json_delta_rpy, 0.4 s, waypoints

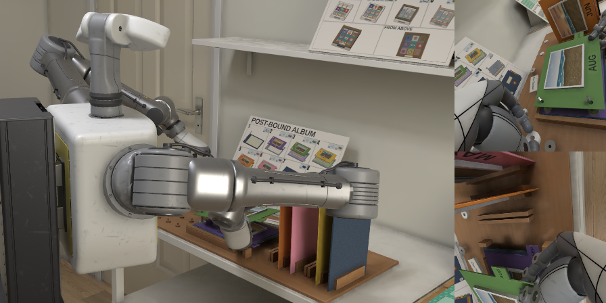R 465 195 93, 46 88 -4, 16 -12 -98, 0, tips 18 44 134, 25 57 135, 5 56 134, -12 52 131. L 439 474 137, 0 0 -100, -87 48 0, 4, tips 17 -36 123, 18 -65 124, 7 -48 72, -11 -45 64. Base. Camera -233 -1168 697, 41 87 -26, 91 -42 3

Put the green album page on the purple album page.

{"right": {"position": {"x": -1.0, "y": 2.7, "z": -12.0}, "rotation": {"roll": -4.9, "pitch": -1.6, "yaw": -0.3}, "thumb": {"thumb_x": -2.0, "thumb_y": 37.1, "thumb_z": -21.0}, "index": {"index_x": -4.9, "index_y": -21.9, "index_z": -11.6}, "middle": {"middle_x": 0.3, "middle_y": -8.8, "middle_z": -5.0}, "ring": {"ring_x": 0.0, "ring_y": 1.1, "ring_z": 0.3}}, "left": {"position": {"x": -0.8, "y": 0.7, "z": 0.4}, "rotation": {"roll": 0.0, "pitch": -0.2, "yaw": -0.9}, "grip": 0.00, "thumb": {"thumb_x": 0.0, "thumb_y": -3.7, "thumb_z": -1.2}, "index": {"index_x": 0.1, "index_y": 3.3, "index_z": -1.3}, "middle": {"middle_x": 0.0, "middle_y": -0.1, "middle_z": 0.3}, "ring": {"ring_x": 0.0, "ring_y": 0.0, "ring_z": 0.1}}, "base": {"forward": -0.1, "left": 0.0, "turn_left": 0.0}}
